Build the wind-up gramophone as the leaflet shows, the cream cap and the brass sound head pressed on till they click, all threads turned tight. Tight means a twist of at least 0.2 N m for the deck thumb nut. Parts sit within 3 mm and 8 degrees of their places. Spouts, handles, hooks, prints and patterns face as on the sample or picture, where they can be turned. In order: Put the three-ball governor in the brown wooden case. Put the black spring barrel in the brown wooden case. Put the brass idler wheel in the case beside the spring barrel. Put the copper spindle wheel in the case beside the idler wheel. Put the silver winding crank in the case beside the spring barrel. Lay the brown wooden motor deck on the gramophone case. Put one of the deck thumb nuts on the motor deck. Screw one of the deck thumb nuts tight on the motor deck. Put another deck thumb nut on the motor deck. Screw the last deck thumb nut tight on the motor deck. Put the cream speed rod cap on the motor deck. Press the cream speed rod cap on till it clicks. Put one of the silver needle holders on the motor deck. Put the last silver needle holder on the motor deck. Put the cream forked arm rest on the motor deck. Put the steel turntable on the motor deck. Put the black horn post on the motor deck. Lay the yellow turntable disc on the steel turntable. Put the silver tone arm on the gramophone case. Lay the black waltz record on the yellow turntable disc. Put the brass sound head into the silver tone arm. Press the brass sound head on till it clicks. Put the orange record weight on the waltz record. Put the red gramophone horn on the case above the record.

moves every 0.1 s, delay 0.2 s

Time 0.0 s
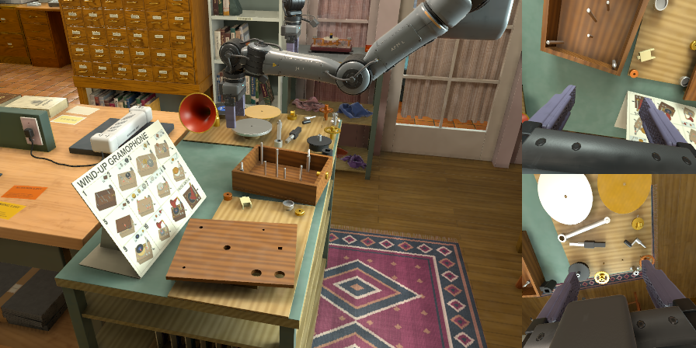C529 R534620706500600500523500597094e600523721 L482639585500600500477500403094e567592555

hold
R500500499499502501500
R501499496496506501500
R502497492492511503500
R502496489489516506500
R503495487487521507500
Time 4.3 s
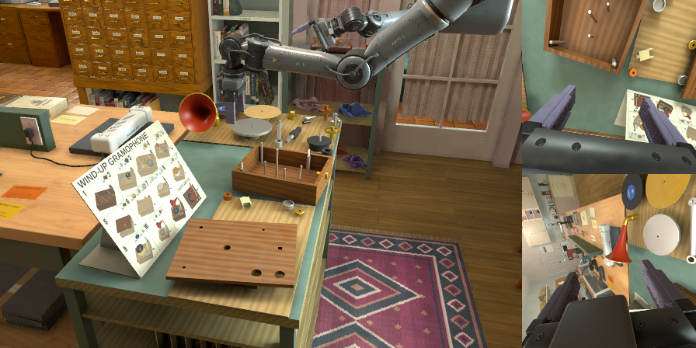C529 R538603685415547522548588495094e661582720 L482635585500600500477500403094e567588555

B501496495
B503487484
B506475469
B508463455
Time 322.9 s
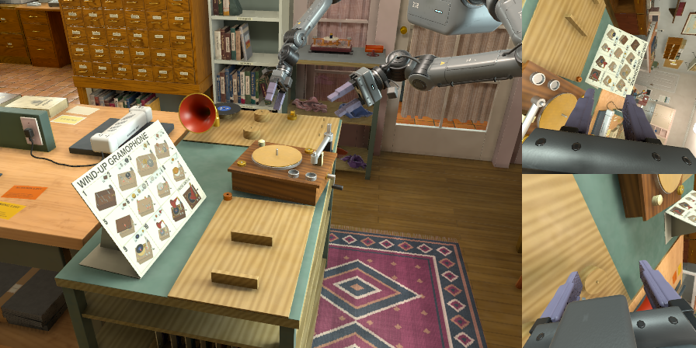C529 R512662686465574442462432437087e580562764 L553615553415547476453412495043e662569505

R474507545492525508500e510509504
R475507546493526509500
R476508546494526510500
R476507546495525510500
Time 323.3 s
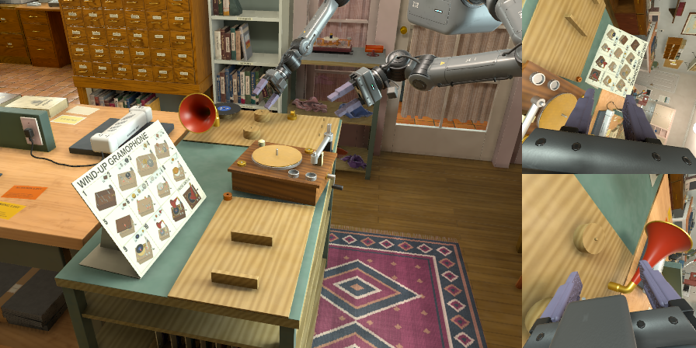C529 R501665707437561452451421463087e587566768 L553615553415547476453412495043e662568505

R475507547496525511500
R476507547497525511500
R478507545498524510500
R482506537499521509500e496521483
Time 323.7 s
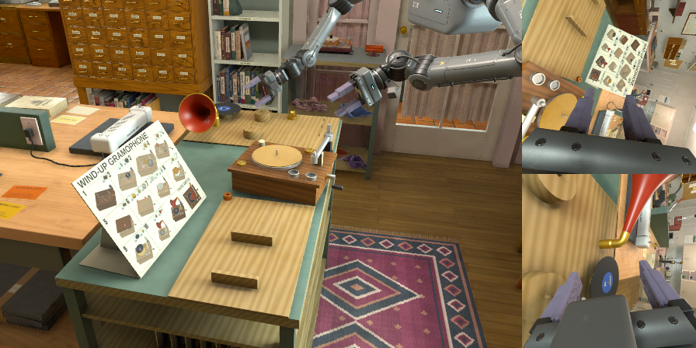C529 R490668728415547477455412488087e589574767 L553615553415547476453412495043e662568505

R487504526500515507500
R493503514500509504500
R497502505
hold
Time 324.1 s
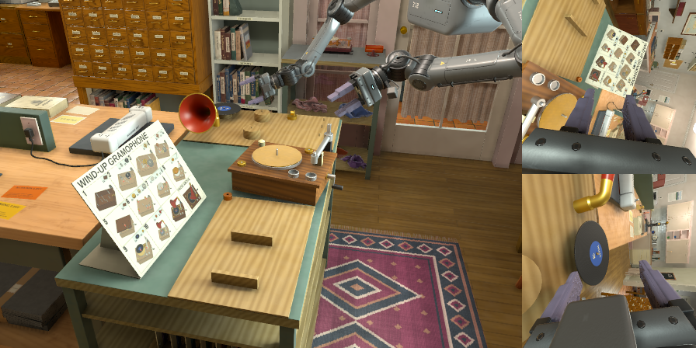C529 R483670743407536500464407501087e589583760 L553615553415547476453412495043e662569505

hold
R500500499
hold
hold
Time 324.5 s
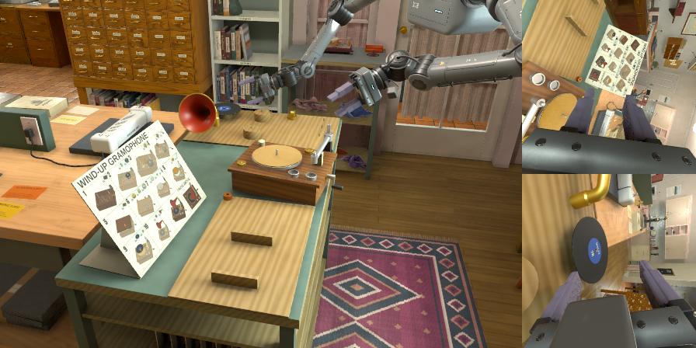C529 R482670743407536502464407501087e589585759 L553615553415547476453412495043e662569505

R500500499
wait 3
R498504500
R496508500
R493513499
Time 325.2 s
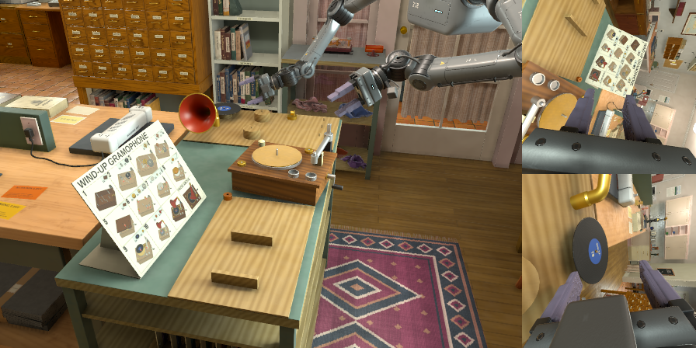C529 R482671743407536502464407501087e589584759 L553615553415547476453412495043e662569505

R490517500
R488516500
R487512500
R487508500
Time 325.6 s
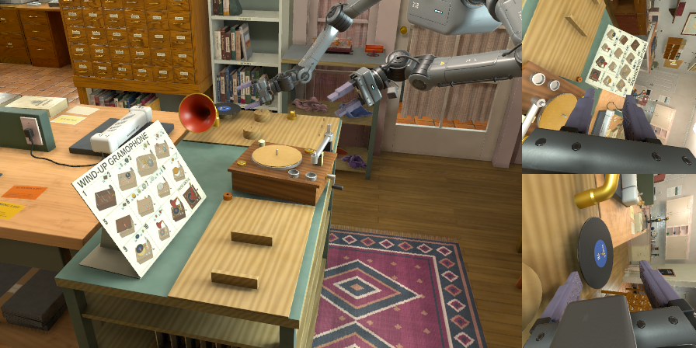C529 R479677743407536502464407501087e587590753 L553615553415547476453412495043e662569505

R488505500
R491504500
R494502500
R497501501
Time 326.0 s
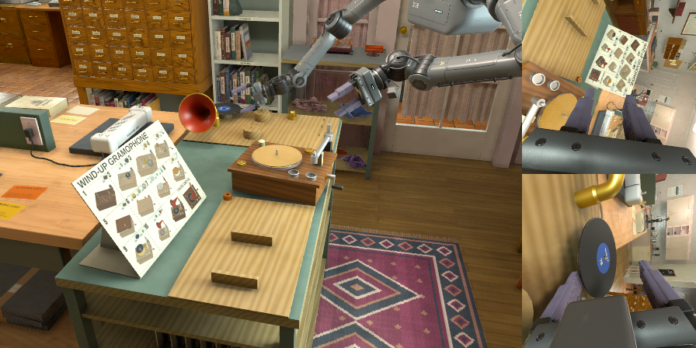C529 R473680743407536502464407501087e585595744 L553615553415547476453412495043e662569505

hold
hold
R500500500501500500460
R500500500501500500460
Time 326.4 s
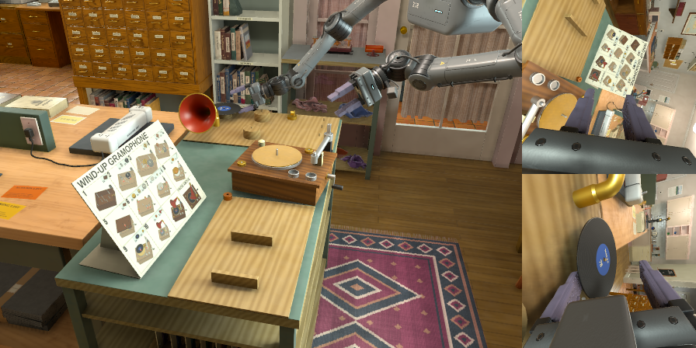C529 R472680743407536502464407501087e584597741 L553615553415547476453412495043e662569505

R500500500500500500460
hold
R500500500500500500460
R500499500500500500460
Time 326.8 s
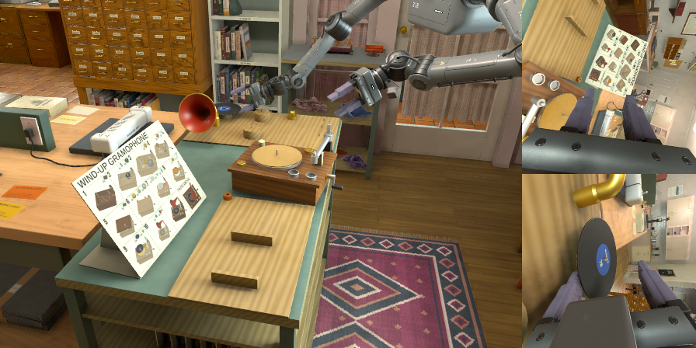C529 R472680743407536502464407501076e584597741 L553615553415547476453412495043e662569505

R500499500500500500460
R500500500500500500460
R500500500500500500461
hold
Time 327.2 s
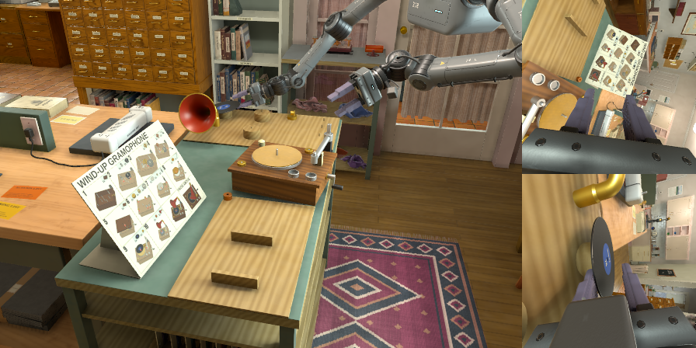C529 R472680743407536502464407501032e584596742 L553615553415547476453412495043e662569505

hold
hold
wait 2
R500498500
R500494500
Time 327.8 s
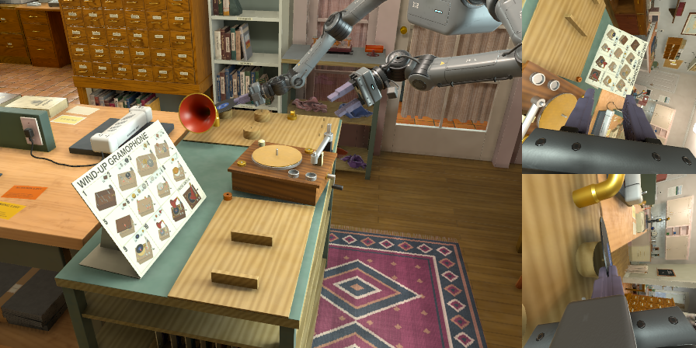C529 R472680743407536502464407501002e584596742 L553615553415547476453412495043e662569505

R500489500500500502500
R499486500500500505500
R499486499500500508500
R499486498500499510500
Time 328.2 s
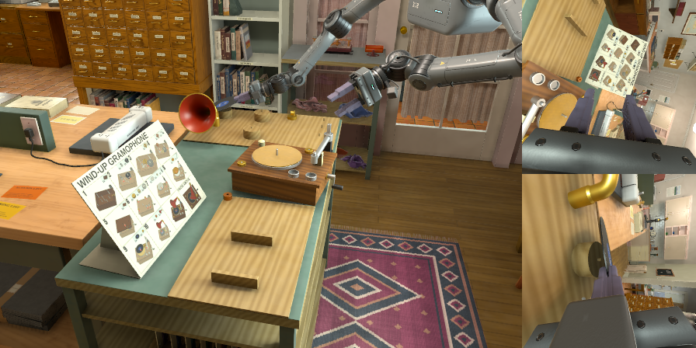C529 R472677743406534503466406501002e584594745 L553615553415547476453412495043e662569505

R502484492500498510500
R505480484500496509500
R508477472500493506500
R512476461500490504500e498481519
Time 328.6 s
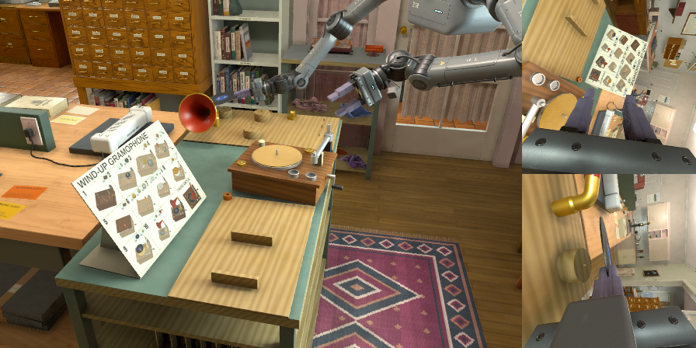C529 R473670740402521500479402500002e586596744 L553615552415547476453412495043e662569505

R514478454500487503500
R515482451500486502500
R516485449499486502500
R516486449499487502500
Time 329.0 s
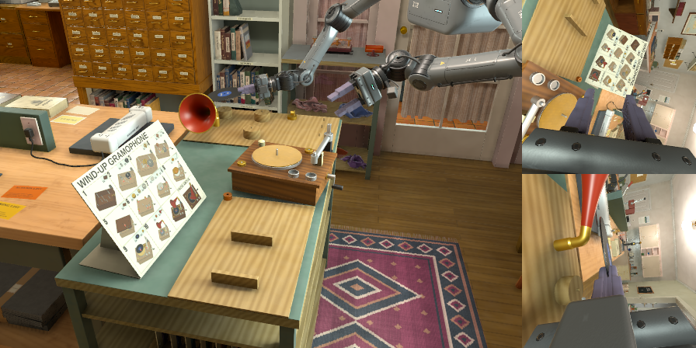C529 R478661723402516485484401497002e585590751 L553615553415547476453412495043e662568505

R516487449499487502500
R516488450499486502500e494495498
R517490451499486502500e493496496
R516491450499487502500e494499494
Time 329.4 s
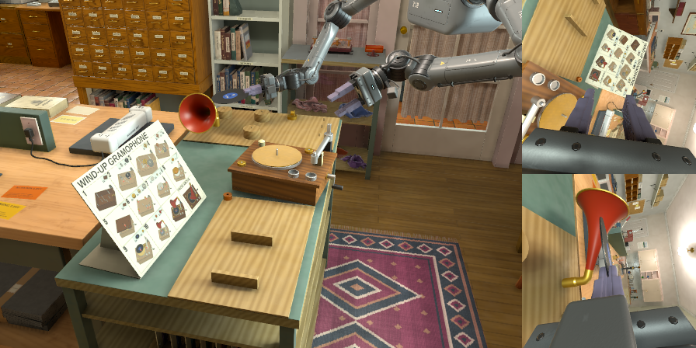C529 R485655701407513466487401496002e585587754 L553615553415547476453412495043e662568505

R517496450499487502500e494503490
R517500450499487502500e493506487
R517503451499487502500e494509484
R518505450499486502500e494510481
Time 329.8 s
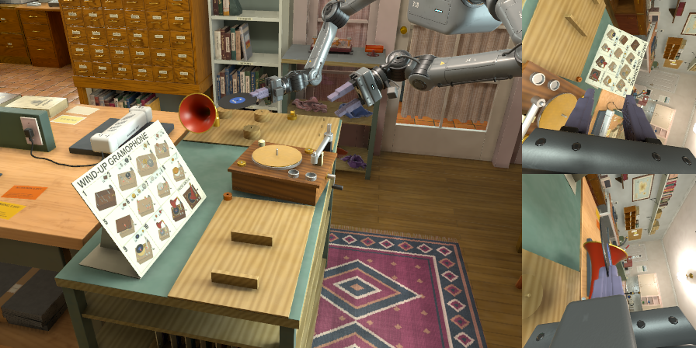C529 R493652679416510447491401495002e582586751 L553615553415547476453412495043e662568505

R518506451498486502500e494510478
R518507451498487502500e494511476
R518507451499487501500
R518506451499487501500
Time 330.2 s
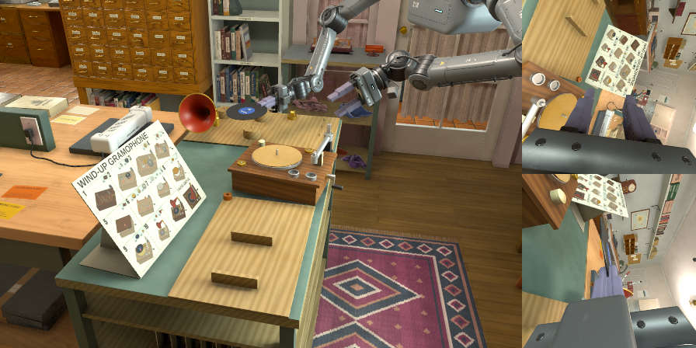C529 R501654657428507431495400495002e579590743 L553615553415547476453412495043e662568505

R517506452498487501500
R518507452498487501500
R519507452498487501500
R518507452498488501500e498510464
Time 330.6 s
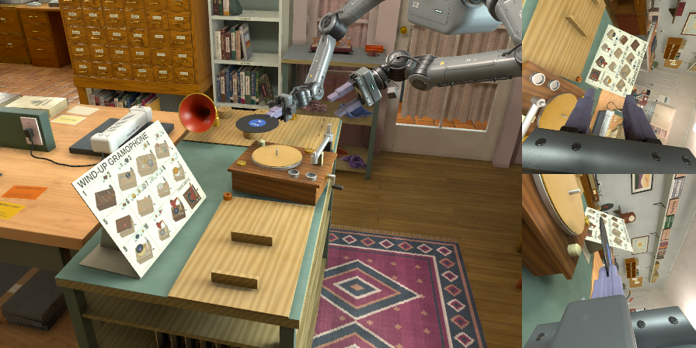C529 R509657636443504418497400497002e577595731 L553615553415547476453412495043e662569505

R518509454499488501500e500512460
R516510457499488501500
R513510468499491501500
R509508480499495500500
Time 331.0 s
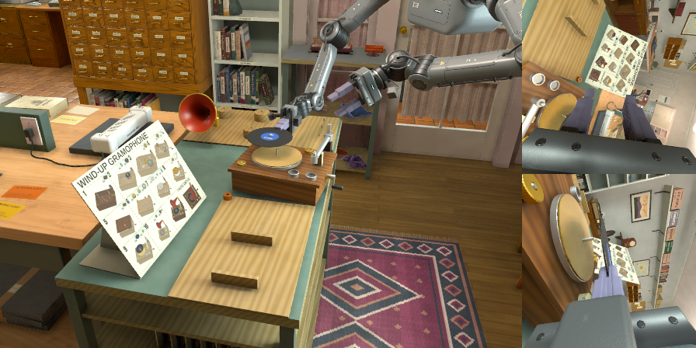C529 R517661615460501408500400499002e577600716 L553615552415547476453412495043e662569505

R504505491
R500501498500499500500
hold
hold
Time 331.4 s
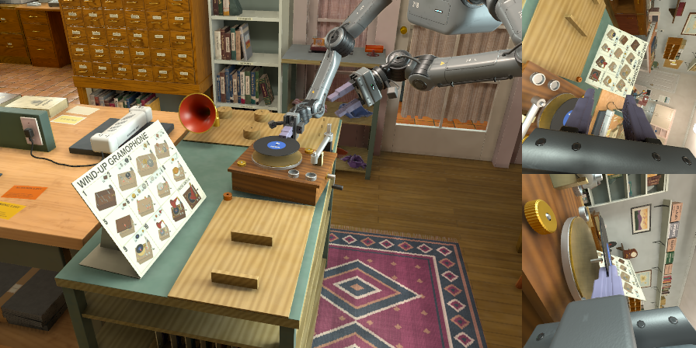C529 R520664607466500406500400500002e580604705 L553615553415547476453412495043e662569505

R501502500
R501504501
R502506501499500501500
R501507501
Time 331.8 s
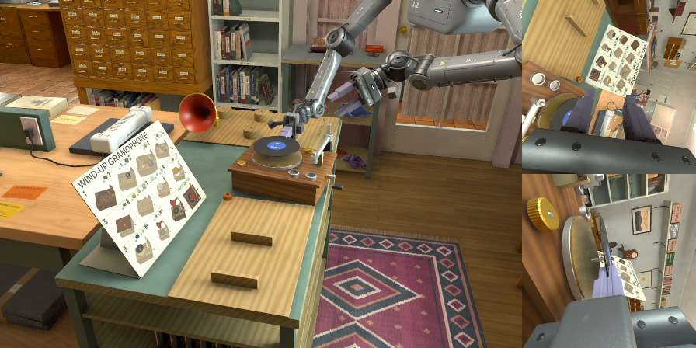C529 R520665607467501406500400499002e581605704 L553615553415547476453412495043e662568505

R501507500499501500500
R500506500
R500504501
R500503501
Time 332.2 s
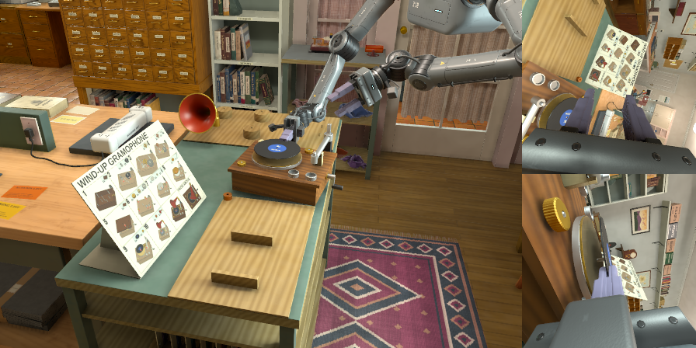C529 R521667608466499406500400501002e584607701 L553615553415547476453412495043e662568505

hold
hold
hold
R500500501501500500500
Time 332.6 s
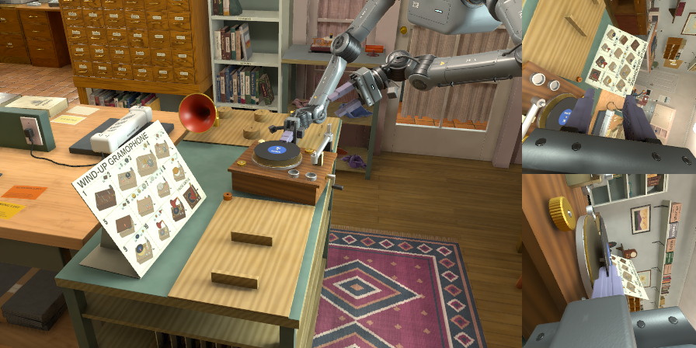C529 R521669608466499406500400501002e586609699 L553615552415547476453412495043e662568505

R500500501502500499500
R499501501503500499500
R500501501503500499500
R500501501503500499500
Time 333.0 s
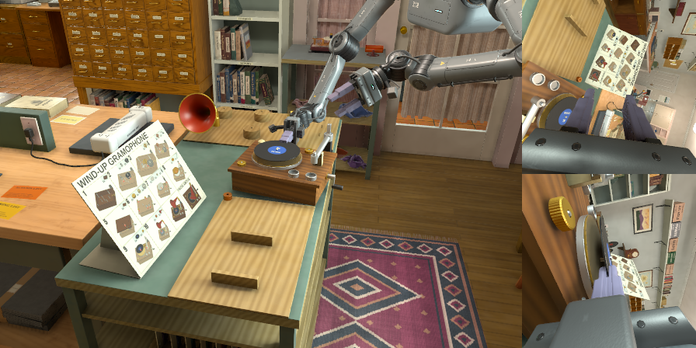C529 R521669608466502406499400499002e584608700 L553615553415547476453412495043e662568505

R500501501502500499510
R500501501501500500508
hold
hold
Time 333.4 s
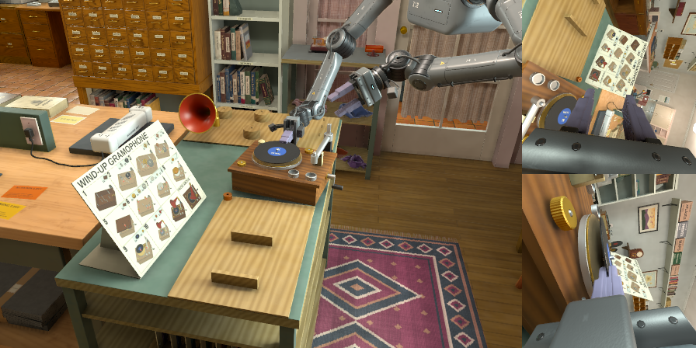C529 R521669608467506406498400495002e581605703 L553615552415547476453412495043e662568505

hold
hold
hold
R500499501
